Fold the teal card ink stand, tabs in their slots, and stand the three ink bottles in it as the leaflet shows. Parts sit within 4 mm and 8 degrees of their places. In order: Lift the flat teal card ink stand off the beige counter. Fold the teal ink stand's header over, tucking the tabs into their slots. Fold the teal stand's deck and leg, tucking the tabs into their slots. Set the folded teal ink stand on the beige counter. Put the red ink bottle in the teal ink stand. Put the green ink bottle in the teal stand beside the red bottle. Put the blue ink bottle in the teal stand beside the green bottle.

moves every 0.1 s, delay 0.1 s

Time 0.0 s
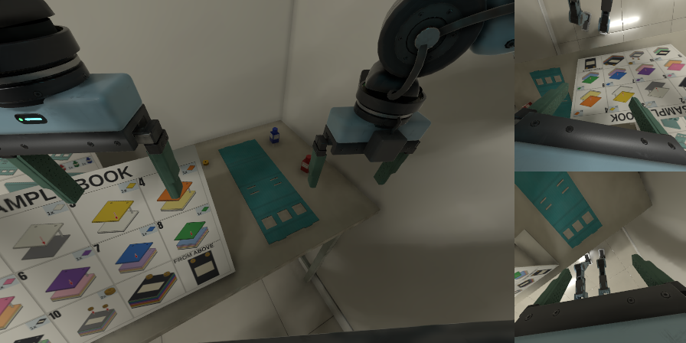C546 R541564307500600501600500506110e604486268 L461548287499600500400499494110e389513274 E497546

hold
B497502500
B489507501
B477513501
B466519502
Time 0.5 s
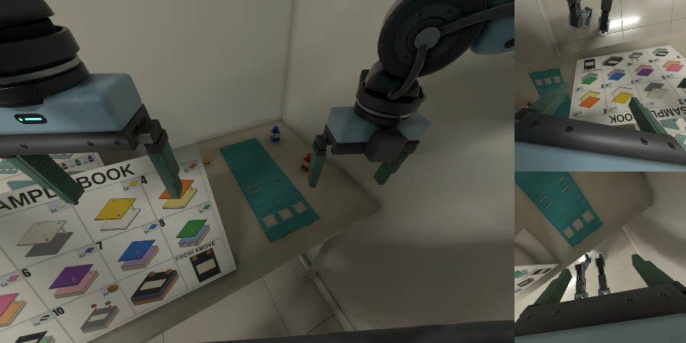C546 R541564307500600500600500506110e604486268 L461548287499600499400499494110e389513274 E497546

B457525503
B450529503
B446531503
B444532503
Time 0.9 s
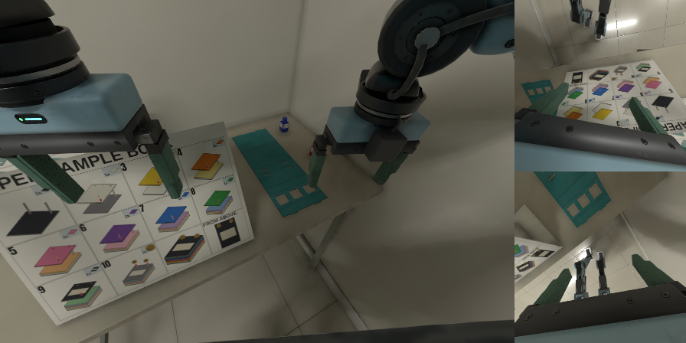C546 R541564307500600501600500506110e604486268 L461548287499600499400499494110e389513274 E497546

B446532503
B449530503
B455526503
B464520502
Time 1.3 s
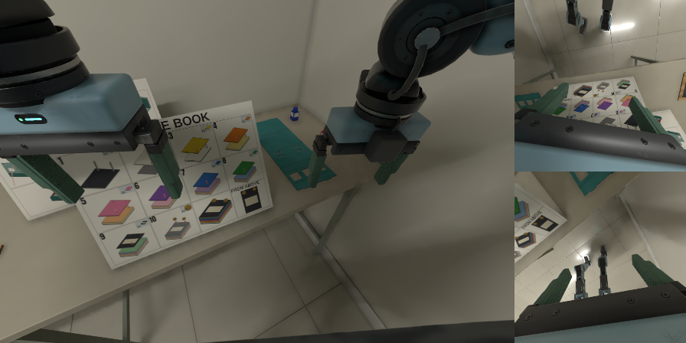C546 R541564307500600501600500506110e604486269 L461548287500600500400500494110e389513275 E497546

B474515502
B485509501
hold
hold
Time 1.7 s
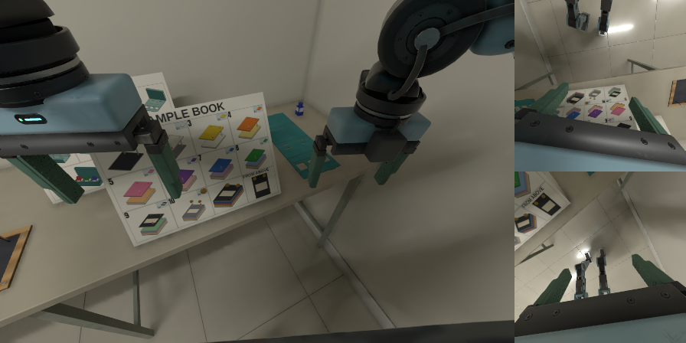C546 R541564307500600501600500506110e604486269 L461548287500600500400500494110e389513275 E497546

hold
hold
hold
hold
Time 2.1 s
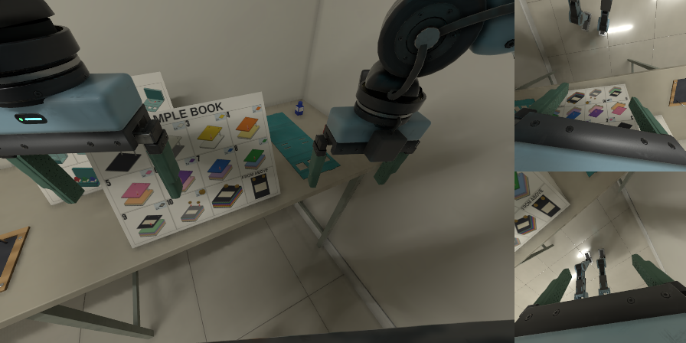C546 R541564307500600501600500506110e604486268 L461548287499600500400499494110e389513274 E497546

hold
hold
E500495
E501476
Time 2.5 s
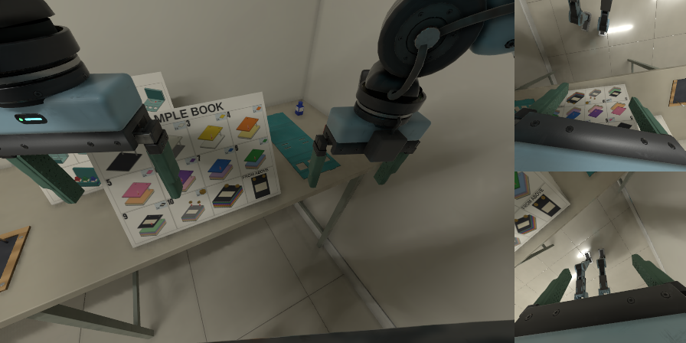C546 R541564307500600501600500506110e604486268 L461548287499600500400499494110e389513274 E497546

E501453
E501439
E501446
hold
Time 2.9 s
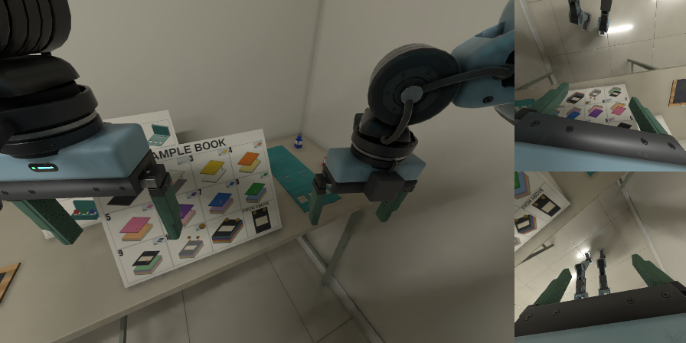C536 R541568305500600501600500505110e604490266 L462552285499600500400499494110e389517273 E497535

hold
hold
hold
hold
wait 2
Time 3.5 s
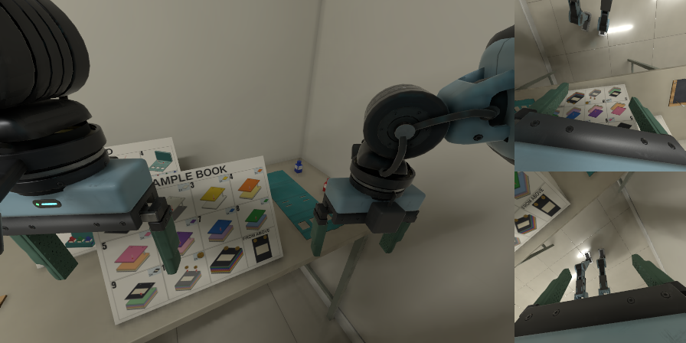C531 R541570304500600501600500505110e604492265 L462554285499600500400499494110e389519273 E497530

R503500501501502506460e518511498 L500499507505502499460
R507500502503504512460e537524494 L499497515511503499460
R511501501503506519460 L500495524517505499460
R511501500502506523466 L500493531521506498460
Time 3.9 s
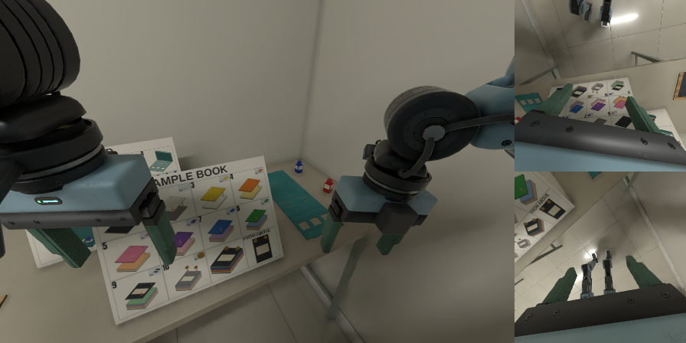C531 R543570305488599504599512501083e612497264 L461553289501599510400501498088e388519272 E497530

R509501500502506526500e548538474 L498492538524507498460
R507502500502506528500e546545471 L496490543526508499473
R508502499501507529500 L496488545527509499500
R509503499501507529500 L497486546528510500500
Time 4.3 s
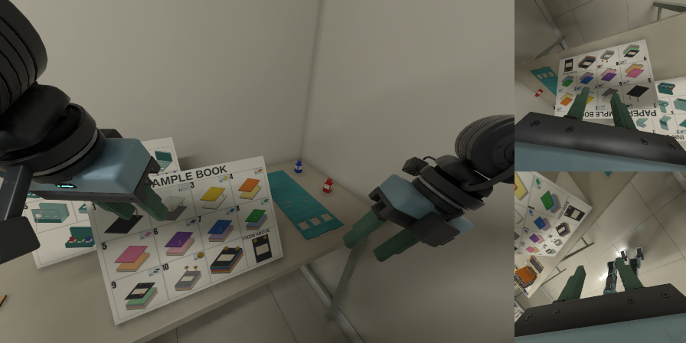C531 R547570305452587509587549494056e632513254 L461549306506590544400502510040e385520270 E497530

R510503500501508529500 L497484546528511502500e488509492
R512503501501508529500 L497483544526512503500
R515503501501509528500 L497481542526513504500
R517504502501511527500 L497482540525513506500
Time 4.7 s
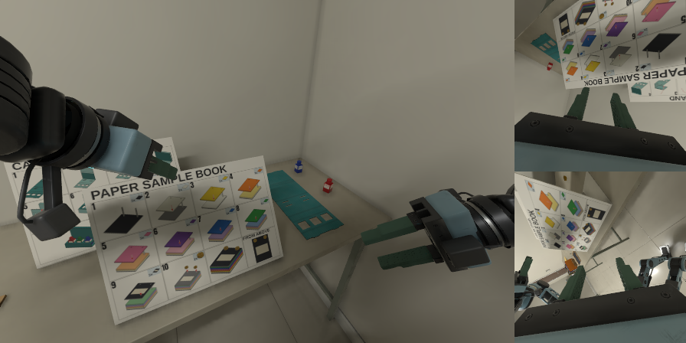C531 R552571305421559518557581486056e646539239 L459542325514566573404492526040e380525267 E497530

R519506504501513527500 L497481536524513508500
R521507507501514527500 L498481533524514509500
R521509511500514526500 L499483529524514510500e489512492
R519510515499513525500e488548477 L499484526523514511500
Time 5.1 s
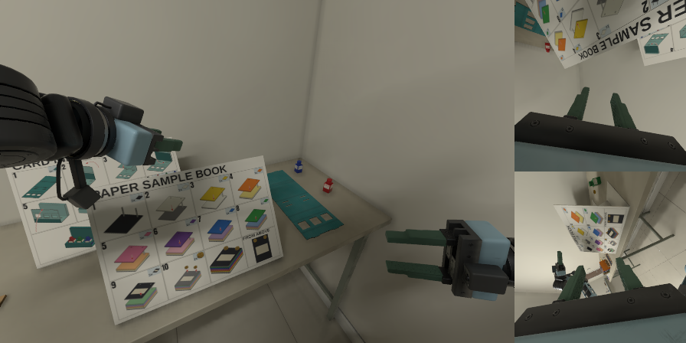C531 R562575308409519538512597480056e647568218 L458534342526536590414466539040e375533265 E497530

R514510523497510524500e484553492 L499485523521514512500
R508510530495507522500e479555508 L499488520520513512500
R500508535494503517500e481543524 L499489517521513512500
R494507537493499512500e482532535 L499491514522514513500
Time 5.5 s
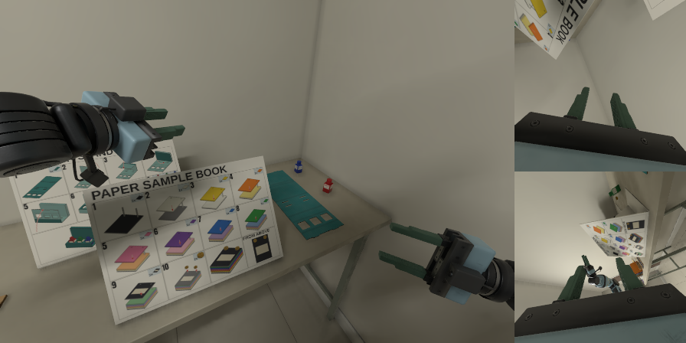C531 R566579318412495547481595475056e641586218 L458529350538517591429442540040e373536263 E497530

R491504539493496506500 L500493510522514513500
R490502540493495502500 L501492506521514512500
R491503540492494498500 L501496503521515512500
R490504539490493495500 L501498500521516512500
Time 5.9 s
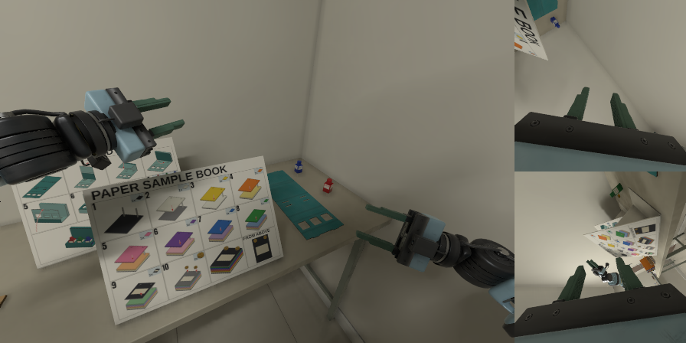C531 R562581336409494542476590462056e634594240 L458525354558496581453416529040e370541260 E497530

R489506539488493491500 L500501495520516512500
R488509540486494488500 L500502490520517512500
R488513538484495484500 L500505485519518511500
R487517536482496480500 L500508482517520510500
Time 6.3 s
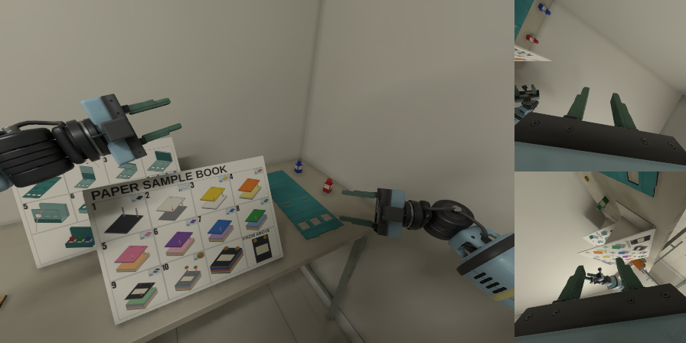C531 R557585353406516531495582443056e628587262 L458527351578487562475404511040e368542257 E497530

R488519531481497478500 L499512477516521510500
R490520525482499477500 L498515472515522511500
R493522520483501475500 L497518469512522511500
R496522516485502474500 L496518468510521510500
